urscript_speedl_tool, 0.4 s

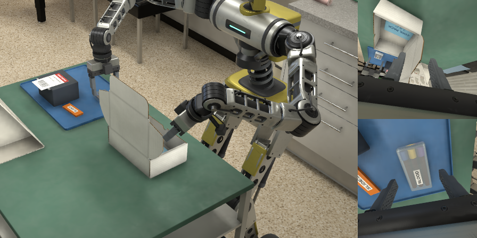R -231 1035 1728, 6 99 -8, 83 0 56, 82. L 22 883 1244, -48 81 34, -56 2 -83, 46. Base. Camera 1093, 2 56 83, 100 -4 0

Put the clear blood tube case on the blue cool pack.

speedl(in_tool([0.005, -0.001, 0.080, 0.00, 0.00, -0.01]), a=5) # right
rq_move(64) # right
speedl(in_tool([0.000, 0.000, 0.000, 0.00, 0.00, 0.00]), a=5) # left
rq_move(148) # left
set_base([0.000, 0.000, 0.000])
